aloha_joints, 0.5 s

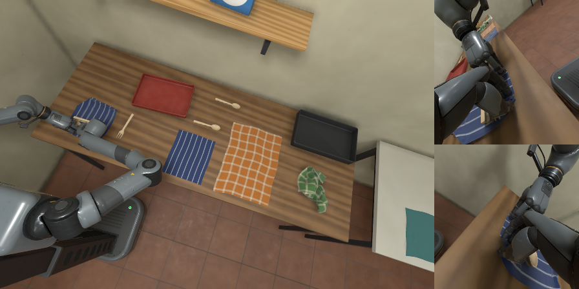R joints 53 47 -79 115 61 -41 -3, 438 39 16, 1 1 -100, 13 99 1, 16, tips 17 30 122, 25 62 124, 6 62 124, -13 41 61. L joints 26 66 -47 118 90 -54 -47, 446 152 16, 0 -1 -100, -3 100 -1, 12, tips 17 -33 122, 25 -61 124, 6 -61 124, -13 -42 60. Torso joints 706. Base. Camera 168 -585 1146, 35 -2 -94, 24 -96 11
[0.458, 1.150, -0.818, 2.054, 1.569, -0.945, -0.825, 0.12, 0.017, -0.033, 0.122, 0.025, -0.061, 0.124, 0.006, -0.061, 0.124, -0.013, -0.042, 0.060, 0.919, 0.821, -1.379, 2.015, 1.071, -0.716, -0.049, 0.16, 0.017, 0.030, 0.122, 0.025, 0.062, 0.124, 0.006, 0.062, 0.124, -0.013, 0.041, 0.061, 0.706, 0.000, 0.000, 0.000]

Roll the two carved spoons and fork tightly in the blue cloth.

[0.475, 1.132, -0.839, 2.054, 1.532, -0.955, -0.789, 0.00, 0.018, -0.039, 0.121, 0.024, -0.055, 0.123, 0.006, -0.055, 0.122, -0.013, -0.042, 0.058, 0.921, 0.796, -1.382, 1.996, 1.062, -0.724, -0.039, 0.08, 0.017, 0.035, 0.122, 0.025, 0.059, 0.123, 0.006, 0.058, 0.123, -0.013, 0.042, 0.058, 0.706, 0.000, 0.000, 0.000]
